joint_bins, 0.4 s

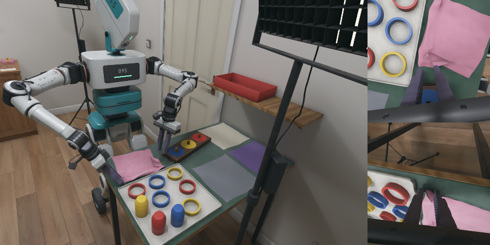R joints 92 52 -119 92 -67 33 117, 539 -199 21, 26 48 -84, -97 12 -23, 24. L joints 86 18 -90 75 92 -80 -13, 531 29 97, 0 -18 -98, -94 -34 6, 24. Torso joints 337. Base. Camera 1251 -425 723, -69 55 -48, 59 80 8

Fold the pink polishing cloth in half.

129 129 128 128 128 129 128 47 128 128 128 128 128 128 128 47 128 128 128 128
